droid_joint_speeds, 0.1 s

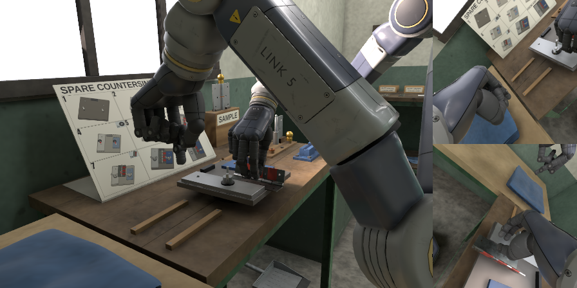R joints 34 47 -81 103 61 -67 -17, 395 32 77, 0 5 -100, 23 97 5, 12, tips 15 33 125, 24 60 125, 6 60 126, -10 41 65, -22 39 60. L joints 58 38 -43 114 51 -102 -13, 444 259 172, 0 -1 -100, -88 47 0, 0, tips 21 -44 80, 17 -47 124, 6 -43 74, -10 -40 67, -22 -39 60. Torso joints 592. Base. Camera 235 624 296, 37 -89 -25, -93 -38 -4

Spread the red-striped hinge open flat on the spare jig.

[0.00, 0.00, 0.00, 0.00, 0.00, 0.00, 0.00, 0.88, 0.000, 0.000, 0.000, 0.000, 0.000, 0.000, 0.000, 0.000, 0.000, 0.000, 0.000, 0.000, 0.000, 0.000, 0.000, 0.00, 0.00, 0.00, 0.03, 0.00, -0.02, 0.02, 1.00, 0.000, 0.000, 0.000, 0.000, 0.000, 0.000, 0.000, 0.000, 0.000, 0.000, 0.000, 0.000, 0.000, 0.000, 0.000, 0.000, 0.000, 0.000, 0.00]
